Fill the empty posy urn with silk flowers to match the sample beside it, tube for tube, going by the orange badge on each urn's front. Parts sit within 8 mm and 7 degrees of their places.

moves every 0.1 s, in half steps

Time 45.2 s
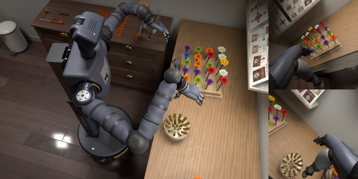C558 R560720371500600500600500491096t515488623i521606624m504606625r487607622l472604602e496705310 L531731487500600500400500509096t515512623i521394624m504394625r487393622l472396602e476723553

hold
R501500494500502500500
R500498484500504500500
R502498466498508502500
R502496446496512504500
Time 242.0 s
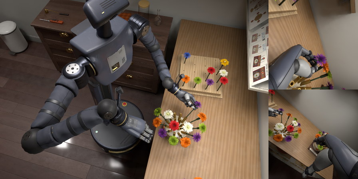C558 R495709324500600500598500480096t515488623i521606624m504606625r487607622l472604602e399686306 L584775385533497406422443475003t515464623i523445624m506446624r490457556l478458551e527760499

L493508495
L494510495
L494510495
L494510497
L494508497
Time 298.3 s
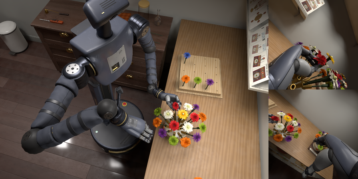C558 R495709324500600500598500480096t515488623i521606624m504606625r487607622l472604602e399686306 L553767381512484402402513486004t515463624i524444625m507444624r490458557l478458551e520763499

hold
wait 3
Lt501494498i499503499m500503499
Lt500499500i500501500m500501500
Lt500501500i500499500m500499500
Lt500502500i500497500m500498500
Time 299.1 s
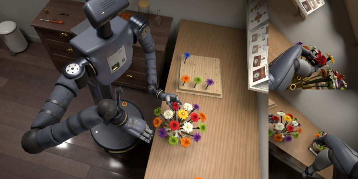C558 R495709324500600500598500480096t515488623i521606624m504606625r487607622l472604602e399686306 L553767381512484402402513486006t514464624i524443625m507444625r490458557l478458551e520763499

Lt500503500i500496500m500496500
Lt500505500i500494500m500493500r500500501l500500501
Lt500505500r500502503l501502503
Lt501504500r500502506l500501503
Lm500498500r500500504l500502505
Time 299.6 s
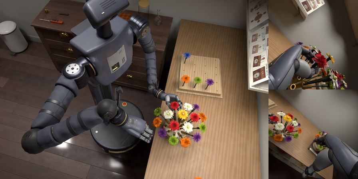C558 R495709324500600500598500480096t515488623i521606624m504606625r487607622l472604602e399686306 L553767381512484402402513486018t514470624i524436625m507436625r490460560l478460554e520763499

Lr500500503
L500502504t500505500i500496500m500496500r500500502l500500503
L499506510502500500500r500500502l501500502
L498510520506500501500r500500502
L498512538510498501500r500500502
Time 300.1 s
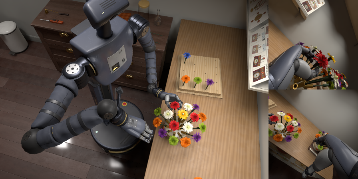C558 R495709324500600500598500480096t515488623i521606624m504606625r487607622l472604602e399686306 L553769383512486402402513487027t515475624i524433625m507432625r490459564l479460558e520762502

L496514550510498501500r500500502l500500501
L496514552508498503500
L501508548508496503500r500500501
L513500546506492503500
L527490547506488503500
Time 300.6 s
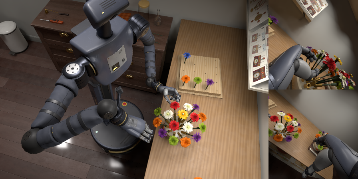C558 R495709324500600500598500480096t515488623i521606624m504606625r487607622l472604602e399686306 L553771396516494401402512484028t515475624i524432625m507432625r490460566l478460559e519756513

L546476554507482505500e504472539
L561466561509478509500e509464543
L570460572509478509500e518452550
L575464583507482509500
L578472591505488509500
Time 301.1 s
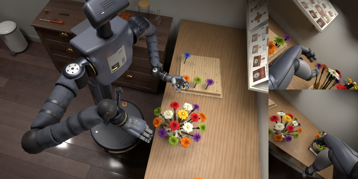C558 R495709324500600500598500480096t515488623i521606624m504606625r487607622l472604602e399686306 L568764412531502405405508469028t515475624i524432625m507432625r490460566l478460559e523744526

L577482597503492508500
L575494601501496508500
L571510603501500506500
L563526602502502504500e548400524
L551540598504504502500
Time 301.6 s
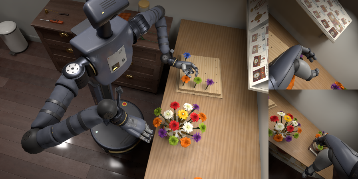C558 R495709324500600500598500480096t515488623i521606624m504606625r487607622l472604602e399686306 L588763438534507406406502466028t515475624i524432625m507432625r490460566l478460559e536716538

L542554589504508500500
L534568576504508500500
L524582557504508500500
L516588538506508501500
L510580521506506501500
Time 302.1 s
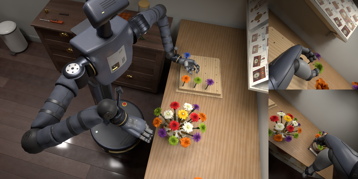C558 R495709324500600500598500480096t515488623i521606624m504606625r487607622l472604602e399686306 L597780458527511404404502474028t515475624i524432625m507432625r490460566l478460559e536718537

L505566511
L502544504502500500500
L500526502502500500500
hold
L500504500
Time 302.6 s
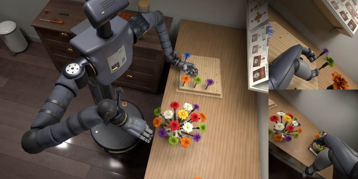C558 R495709324500600500598500480096t515488623i521606624m504606625r487607622l472604602e399686306 L598793460524513404403503476028t515475624i524432625m507432625r490460566l478460559e533727534

hold
hold
L505498489
L513498475
L516500462500500498500
L515502453
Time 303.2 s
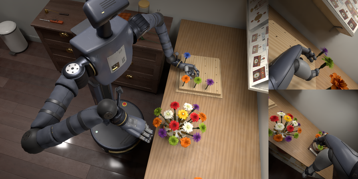C558 R495709324500600500598500480096t515488623i521606624m504606625r487607622l472604602e399686306 L600793455524513404403503476028t515475624i524432625m507432625r490460566l478460559e533730532

L514500451
L511498457
L507498471
L504494482
L501496492
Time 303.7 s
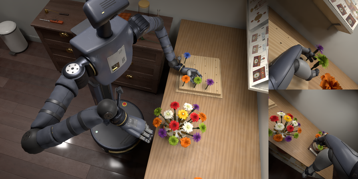C558 R495709324500600500598500480096t515488623i521606624m504606625r487607622l472604602e399686306 L603793446525513404403504476028t515475624i524432625m507432625r490460566l478460559e533735529

hold
hold
Lt500497500i500502500m500503500
Lt500496500i500503500m500504500
Lm500504500
Lt500496500i500503500m500504500
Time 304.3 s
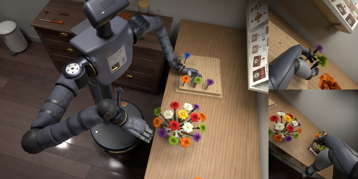C558 R495709324500600500598500480096t515488623i521606624m504606625r487607622l472604602e399686306 L603793445525513404403504476022t515472624i524434625m507435625r490460566l478460559e533735529

Li500503500m500504500
Lt500497500m500504500
Lt500497500i500503500m500504500
Lt500497500i500503500m500504500
Lt500497500i500503500m500504500
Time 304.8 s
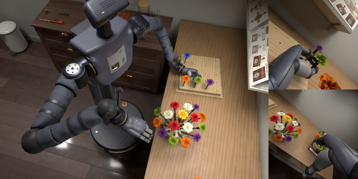C558 R495709324500600500598500480096t515488623i521606624m504606625r487607622l472604602e399686306 L603793445525513404403504476012t515467624i524439625m507441625r490460566l478460559e533735529

Lt500496500i500503500m500505500
Lt500501500i500503500m499500500
Li500504501
hold
Lt500495499i499500499m500503499
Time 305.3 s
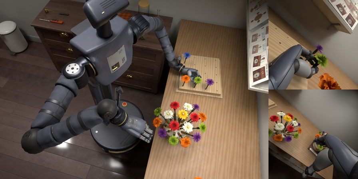C558 R495709324500600500598500480096t515488623i521606624m504606625r487607622l472604602e399686306 L603793445525513404403504476011t515469624i524443626m506442625r490460566l478460559e533735529

Lt501489497i499501498m500505498r500500498l501500499
Lt501485496i499502498m500507498r500500497l501500497
Lt501488497i499504499
Lt500491498m500505498r500500497
Lt500494498i499504499r500500497l501500498
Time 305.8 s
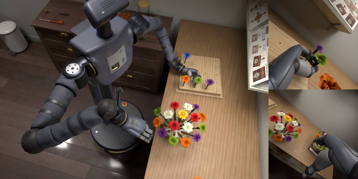C558 R495709324500600500598500480096t515488623i521606624m504606625r487607622l472604602e399686306 L603793445525513404403504476007t515465624i523442625m506444625r490460563l479460557e533735529

Li500503499l500500498
Lm500504498r500500497l500500498
L500498500t500493498l500500498
L500490500
L500478500r500499498l500499498
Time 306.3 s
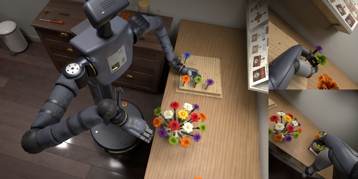C558 R495709324500600500598500480096t515488623i521606624m504606625r487607622l472604602e399686306 L603792445525513404403504476007t515466624i524443625m507444625r490460559l479460553e533734529

L500462500
L500444498e516456522
L499430492r500499499l500499499
L496422483496498498500
L488418464491492495500
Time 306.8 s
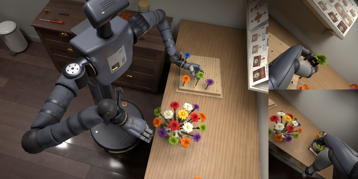C558 R495709324500600500598500480096t515488623i521606624m504606625r487607622l472604602e399686306 L602777444525513404403504475007t515465624i524443625m507444625r490458557l478459552e536724534

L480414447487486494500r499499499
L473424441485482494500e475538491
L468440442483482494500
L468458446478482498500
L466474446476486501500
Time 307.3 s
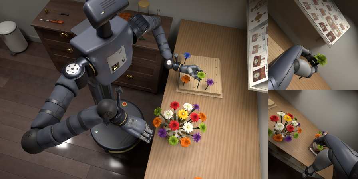C558 R495709324500600500598500480096t515488623i521606624m504606625r487607622l472604602e399686306 L595758428541495409409502458006t515465624i524443625m507445625r490458556l478458551e529735531

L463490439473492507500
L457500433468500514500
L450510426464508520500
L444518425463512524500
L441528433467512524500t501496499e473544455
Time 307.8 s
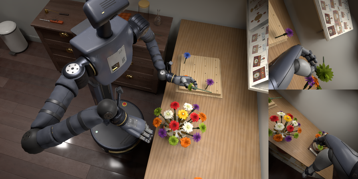C558 R495709324500600500598500480096t515488623i521606624m504606625r487607622l472604602e399686306 L582759409541474413410474465000t515459622i523445624m506448623r490458556l478458551e519753517

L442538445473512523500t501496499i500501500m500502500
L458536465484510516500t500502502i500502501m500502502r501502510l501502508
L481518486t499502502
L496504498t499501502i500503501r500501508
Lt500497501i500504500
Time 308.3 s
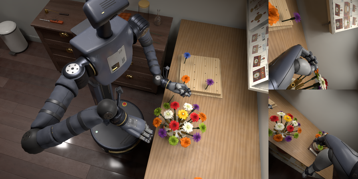C558 R495709324500600500598500480096t515488623i521606624m504606625r487607622l472604602e399686306 L575764403539469413411463473000t515460624i523447626m506449626r490460566l479461559e515758511

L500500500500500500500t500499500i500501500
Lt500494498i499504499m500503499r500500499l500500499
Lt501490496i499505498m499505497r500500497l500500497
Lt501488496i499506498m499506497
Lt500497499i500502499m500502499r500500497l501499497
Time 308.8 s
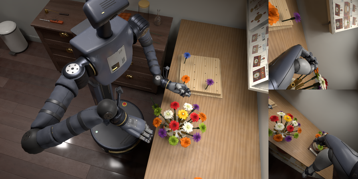C558 R495709324500600500598500480096t515488623i521606624m504606625r487607622l472604602e399686306 L575764403539469413411463473000t515457624i524449625m506450625r490460563l478460557e515758511

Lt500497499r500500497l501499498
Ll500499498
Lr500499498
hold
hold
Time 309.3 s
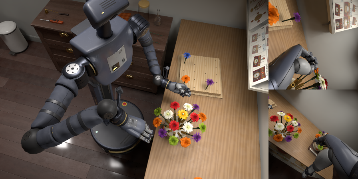C558 R495709324500600500598500480096t515488623i521606624m504606625r487607622l472604602e399686306 L575764403539469413411463473000t515458624i524449625m507450625r490459560l478459554e515758511

Ll501501500
hold
L502500502t500497499i499501500m499501499
L504498504502498498500t500503500i500496501m500495500r500500502l500500502
L507496509505494494500t500511501i501489501m500487501
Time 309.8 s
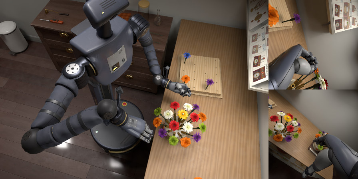C558 R495709324500600500598500480096t515488623i521606624m504606625r487607622l472604602e399686306 L575764403540470413411464472000t515459624i523448626m506449625r490459561l479460555e515758511

L512494517509490489500t500516500i500489499m500486500l500500502
L519492526514488483500i500486500m500487500r500500502l500500502
L530488538522484480500i500491500r500500502
L539482545526482481500m500496500r500500502l500500502
L544478551530482481500r500500502
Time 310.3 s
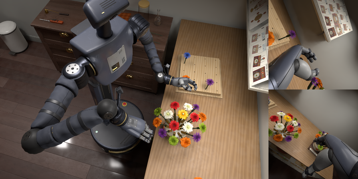C558 R495709324500600500598500480096t515488623i521606624m504606625r487607622l472604602e399686306 L583761413547479415412485455027t515474624i524432626m506432625r490459564l478460558e515756514

L546476554532482484500
L545478549527486489500r500501501l501501501
L538482539523492493500r500501501e525470529
L527486527517496496500e524474523
L516492516508496499500e513484514
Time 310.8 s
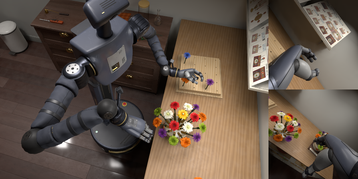C558 R495709324500600500598500480096t515488623i521606624m504606625r487607622l472604602e399686306 L593757423553493416416502446028t515475624i524432626m506432625r490460566l479461560e521749522

L505496507502498500500e504494504
hold
L500500500
hold
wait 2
B496500496
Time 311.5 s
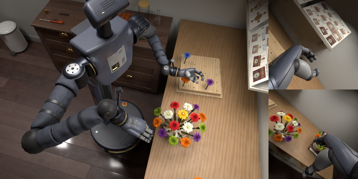C558 R495709324500600500598500480096t515488623i521606624m504606625r487607622l472604602e399686306 L594757424554494416416503446028t515475624i524432626m506432625r490460566l479461560e521748522

B485500488
B472501478
L491494505500500498500 B460501469
R485494508 B450502461
L494496503 B442502455
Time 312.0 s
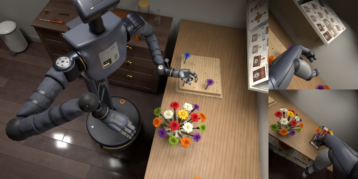C558 R473709331499600500596501471096t515488623i521606624m504606625r487607622l472604602e375686323 L580757421546494412411503454028t515475624i524432626m506432625r490460566l479461560e517748526

B437503451
B436503450
B438503450
B442502455
L502502500 B449502460
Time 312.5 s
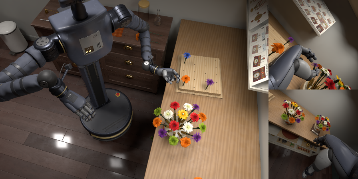C558 R433709351500600500589500455096t515488623i521606624m504606625r487607622l472604602e332686363 L554756422531493405405504469028t515475624i524432626m506432625r490460566l479461560e509748536

B459501467
B472501477
B485500488
R509504491 L507504495 B495500493
B500500487
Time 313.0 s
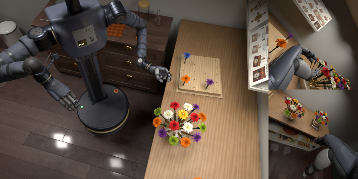C558 R414708365500600499585500447096t515488623i521606624m504606625r487607622l472604602e317686381 L540756424522493403403503478028t515475624i524432626m506432625r490460566l479461560e507748541

B501500473
B500500458
R492498503 L494496501 B500500446
L494498499 B500500437
B500500431
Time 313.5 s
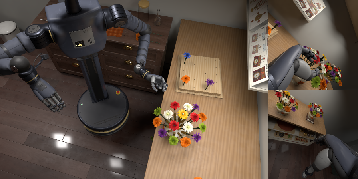C558 R394709365499600500576500434096t515488623i521606624m504606625r487607622l472604602e302686396 L529756404506493400400504493028t515475624i524432626m506432625r490460566l479461560e514748525

R500500498 B499500427
B499500424
B500500424
L498498502 B500500427
R500500500 B500500433
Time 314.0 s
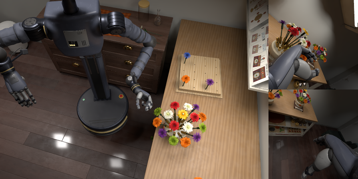C558 R364708373499600500557500418096t515488623i521606624m504606625r487607622l472604602e281686430 L504757377482494402402503518028t515475624i524432626m506432625r490460566l479461560e520749495

B499500441
R504500500 B500500452
L504500502 B500500464
B500500477
R502500498
